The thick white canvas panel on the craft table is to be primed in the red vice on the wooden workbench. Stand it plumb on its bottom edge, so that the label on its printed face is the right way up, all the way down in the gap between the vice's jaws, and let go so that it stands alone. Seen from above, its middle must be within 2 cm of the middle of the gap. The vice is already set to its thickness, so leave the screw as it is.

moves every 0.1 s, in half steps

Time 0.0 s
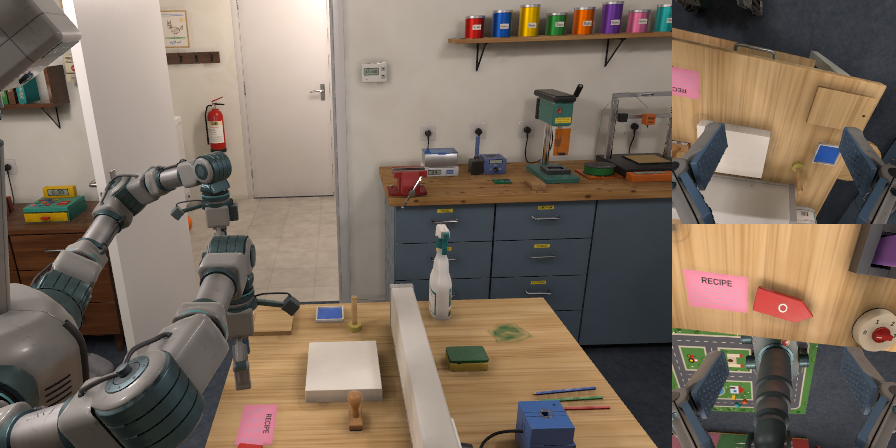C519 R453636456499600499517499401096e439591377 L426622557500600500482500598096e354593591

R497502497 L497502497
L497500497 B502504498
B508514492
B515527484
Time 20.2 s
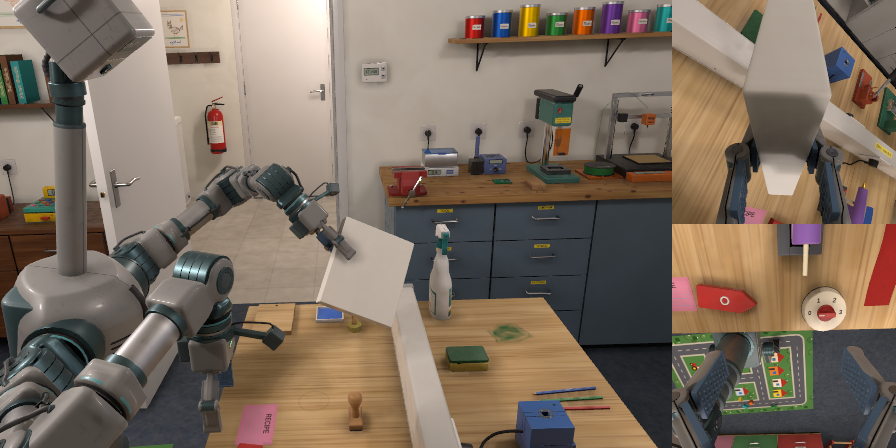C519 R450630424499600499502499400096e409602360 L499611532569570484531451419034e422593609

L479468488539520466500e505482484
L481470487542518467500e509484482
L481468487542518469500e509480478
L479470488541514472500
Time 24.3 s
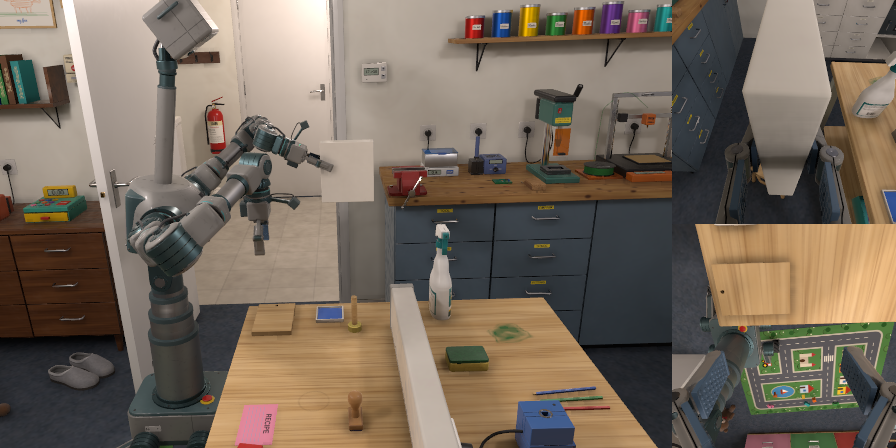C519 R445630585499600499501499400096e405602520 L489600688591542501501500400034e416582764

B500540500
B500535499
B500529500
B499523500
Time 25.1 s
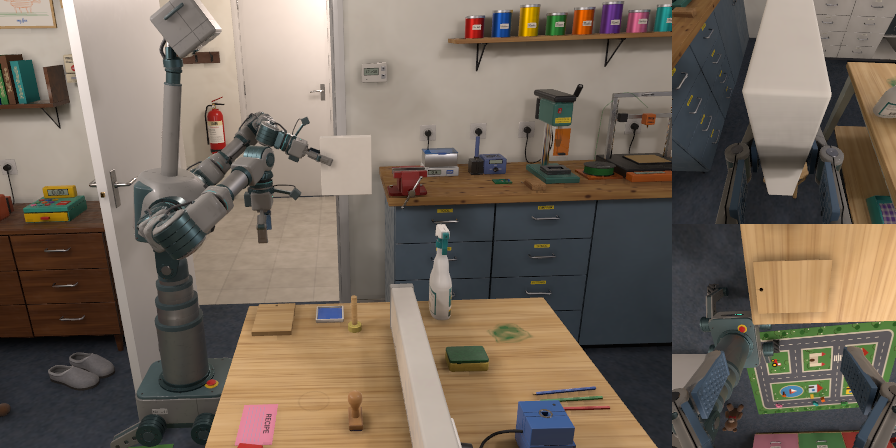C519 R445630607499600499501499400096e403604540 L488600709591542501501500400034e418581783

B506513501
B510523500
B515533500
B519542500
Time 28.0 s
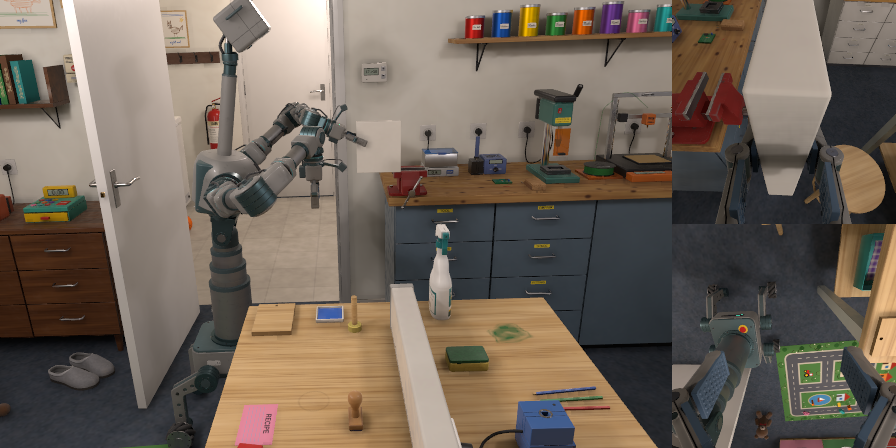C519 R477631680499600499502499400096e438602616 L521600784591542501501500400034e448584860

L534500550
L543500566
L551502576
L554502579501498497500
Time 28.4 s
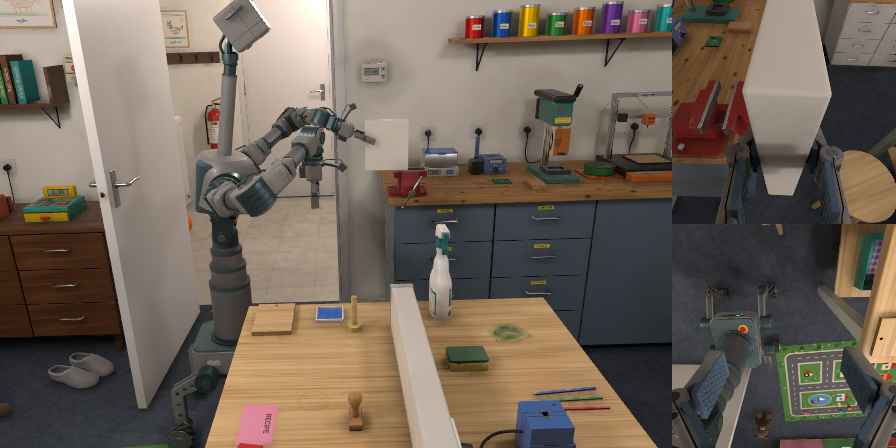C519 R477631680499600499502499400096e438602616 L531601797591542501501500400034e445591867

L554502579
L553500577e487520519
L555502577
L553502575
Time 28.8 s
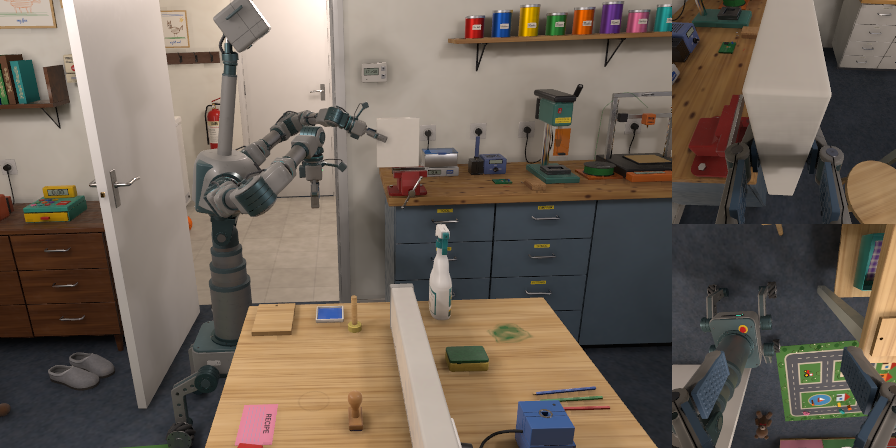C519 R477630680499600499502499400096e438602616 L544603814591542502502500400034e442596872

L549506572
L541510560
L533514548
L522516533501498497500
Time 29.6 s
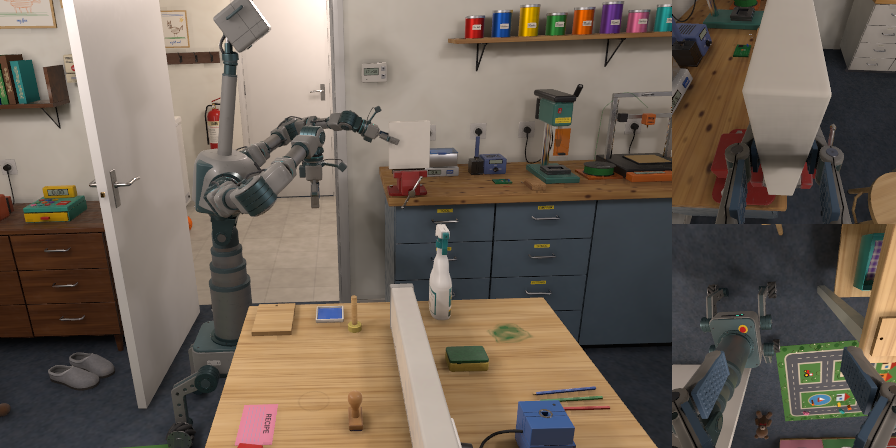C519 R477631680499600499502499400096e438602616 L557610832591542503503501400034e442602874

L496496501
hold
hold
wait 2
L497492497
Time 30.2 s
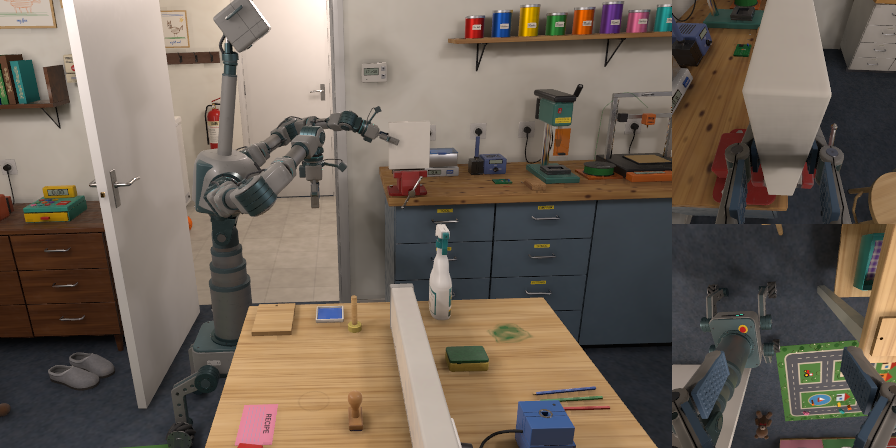C519 R477631680499600499502499400096e438602616 L557610832591542503503501400034e441602874

L497490497
hold
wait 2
L497496499
L499500498
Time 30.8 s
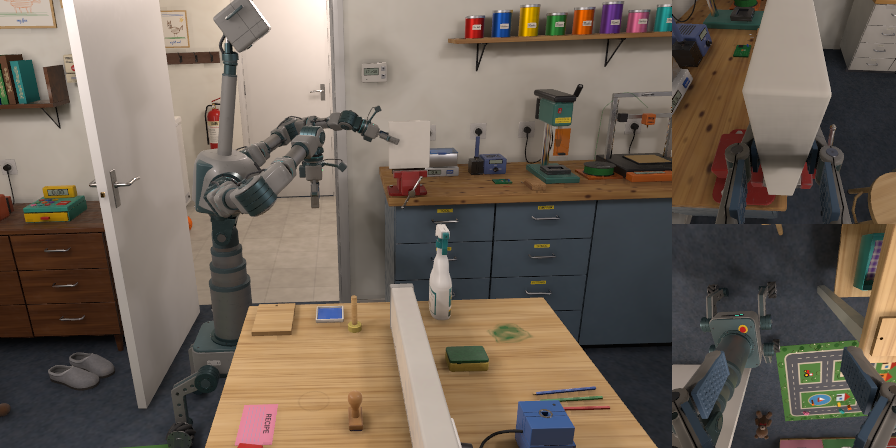C519 R477631680499600499502499400096e438602616 L557609831591542503503501400034e442602874

L499506498
L499514498
L497520499
L497524499
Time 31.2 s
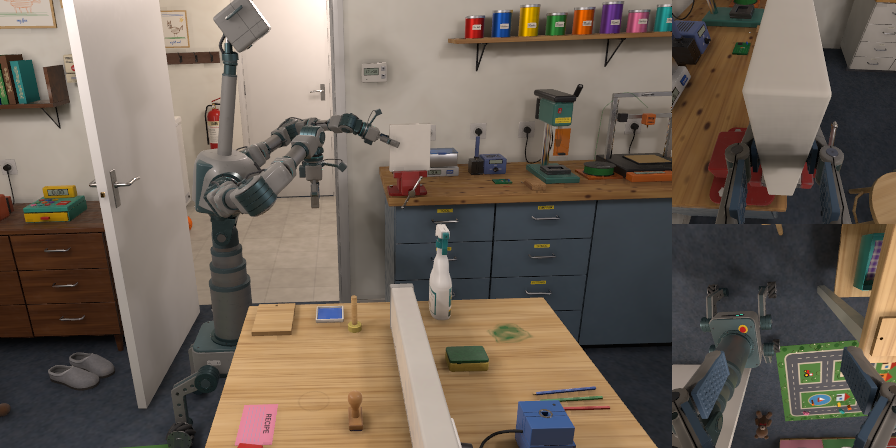C519 R477631680499600499502499400096e438602616 L557613831591542503503501400034e442604874

L497528499
L496534499
L496536499e501508502
L497534499e501508502
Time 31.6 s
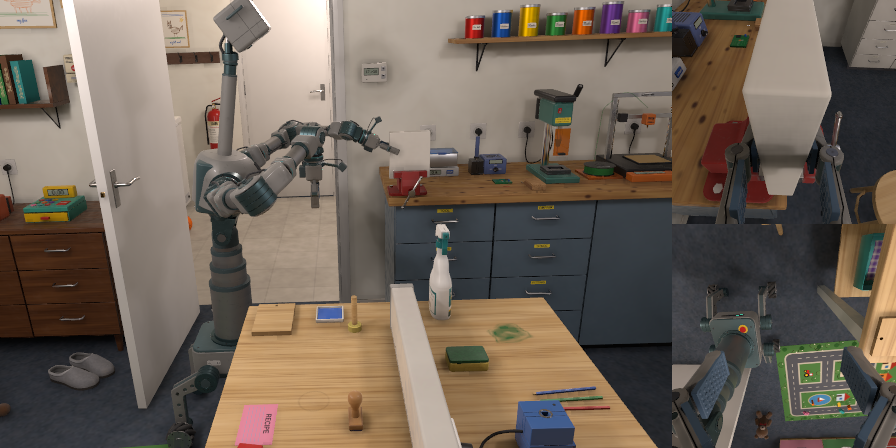C519 R477630680499600499502499400096e438602616 L557621831591541503503501400034e442606875

L497524499
L496514501
L496502499
hold
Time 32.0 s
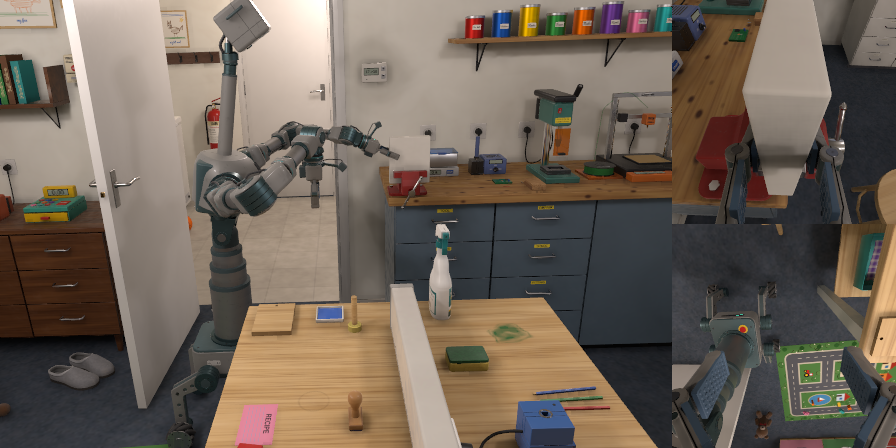C519 R477631680499600499502499400096e438602616 L557626831591542503503501400034e442608876

L497496499
hold
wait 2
L497496499
L497500499
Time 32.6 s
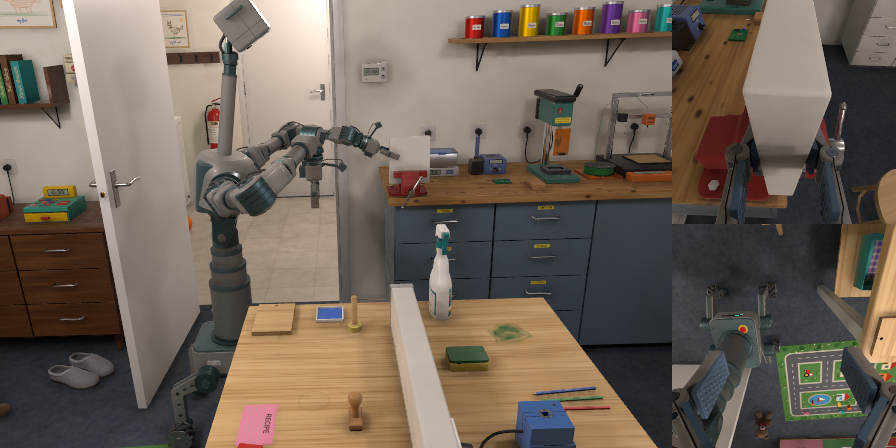C519 R477630680499600499502499400096e438602616 L557626831591542503503501400034e442608876

L497504499
L496504499
L496504499
L498508501
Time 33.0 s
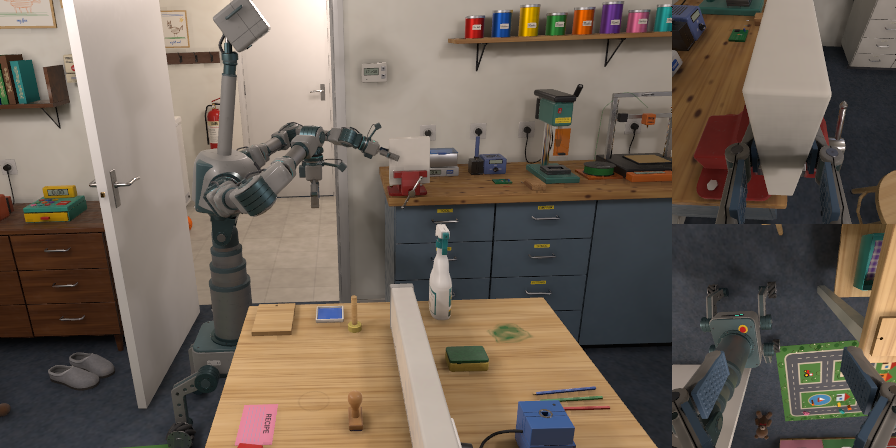C519 R476630680499600499502499400096e438602616 L557627831591540503503501400034e442609876

L498496501500500500500
L500496500
hold
hold
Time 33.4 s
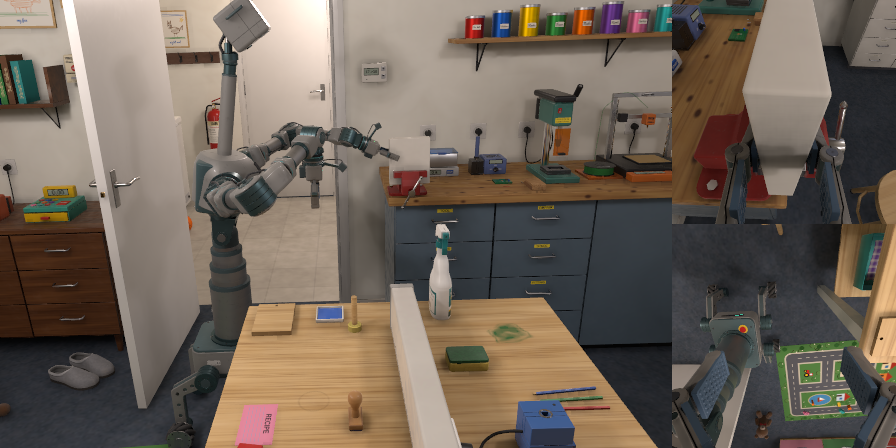C519 R477631680499600499502499400096e438602616 L557627831591541503503501400034e442609876

hold
hold
L498498501501502502533
hold
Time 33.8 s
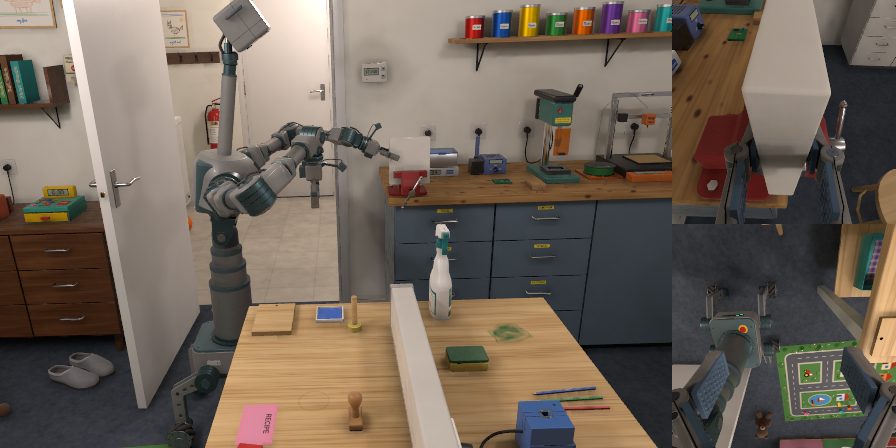C519 R477631680499600499502499400096e438602616 L557627831591542502502501400039e442609876

hold
hold
hold
hold
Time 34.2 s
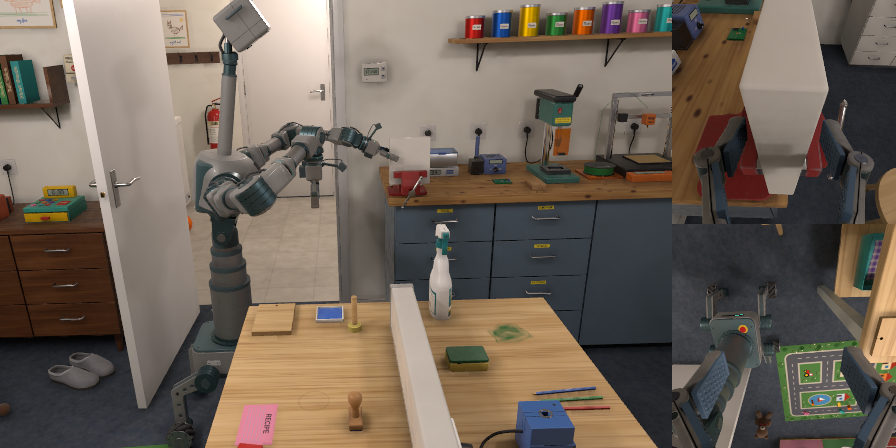C519 R477631680499600499502499400096e438602616 L557627831591541502502501400067e441609876

L496494499500500500514
L491492499
L481488500
L462480500
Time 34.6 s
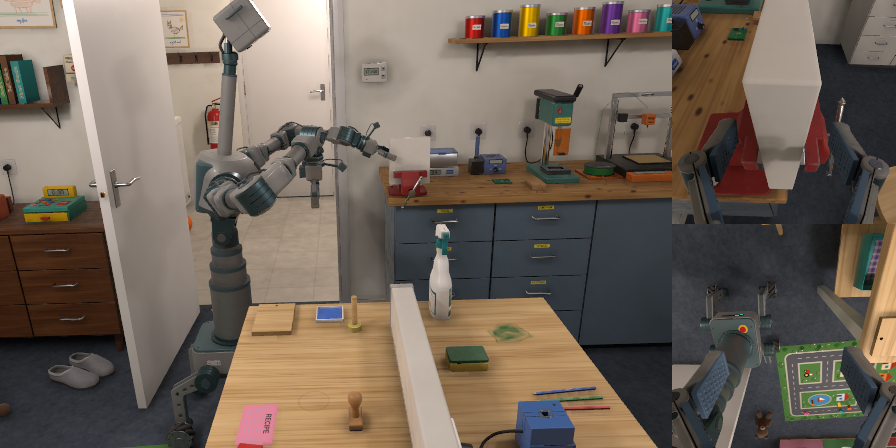C519 R477631680499600499502499400096e438602616 L555626831591542502502501400081e440608877

L447472499
L434466499
L426464499
L428464499
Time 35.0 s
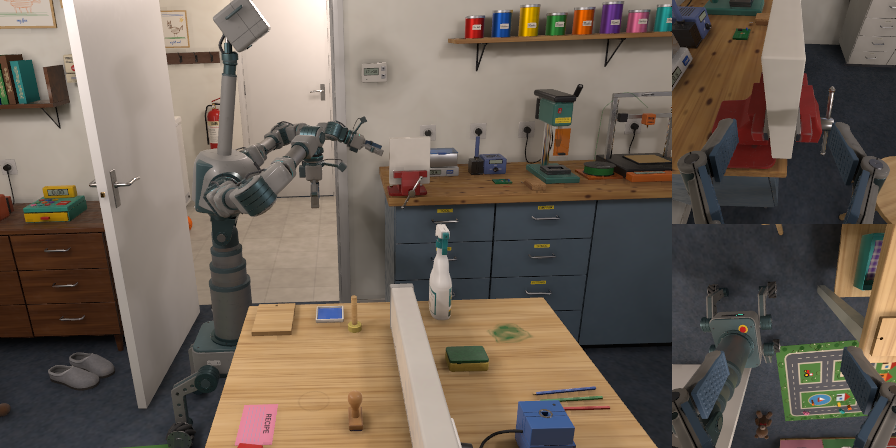C519 R477630680499600499502499400096e438602616 L540619831591541502502501400081e432609881

L439468499
L455476498
L470484499
L485490499
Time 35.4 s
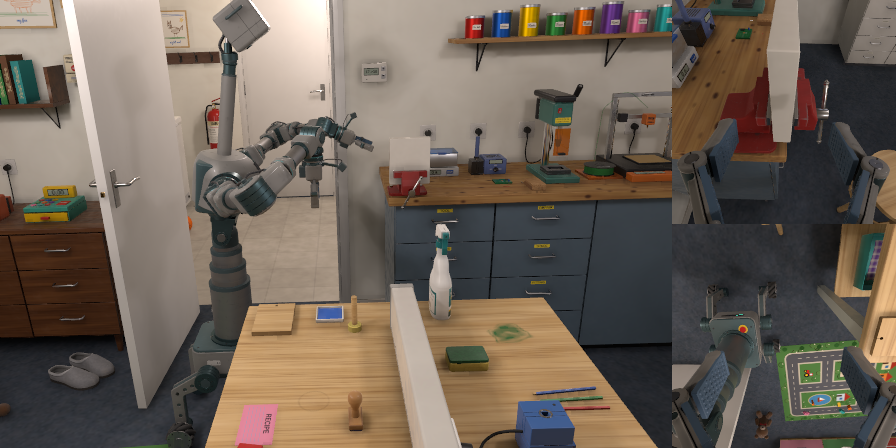C519 R477630680499600499502499400096e438602616 L531615831591541502502501400081e425609884

hold
hold
hold
hold
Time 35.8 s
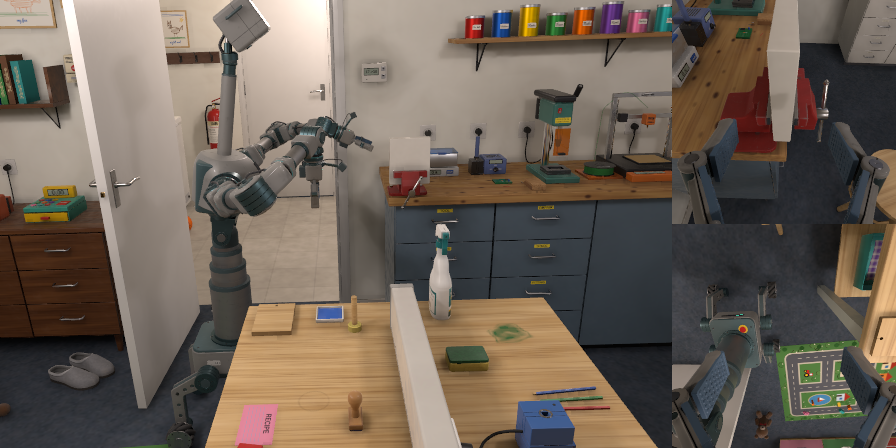C519 R477631680499600499502499400096e438602616 L531615831591542502502501400081e425609884

hold
hold
hold
hold
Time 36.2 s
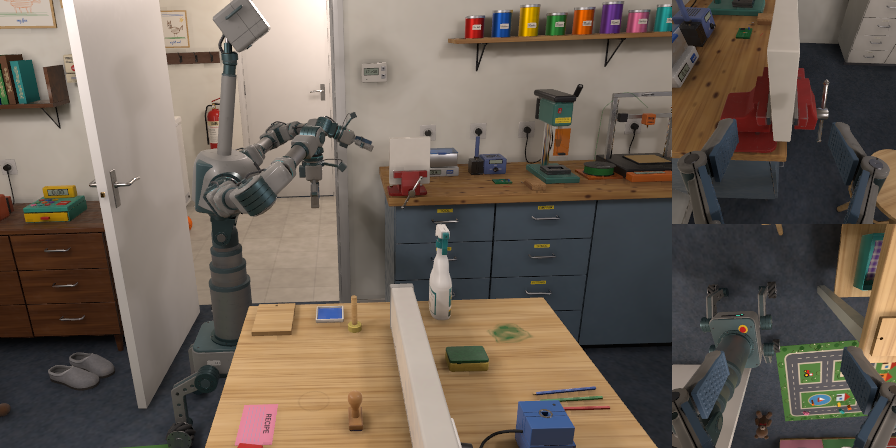C519 R477630680499600499502499400096e438602616 L531615831591542502502501400081e425609884

done
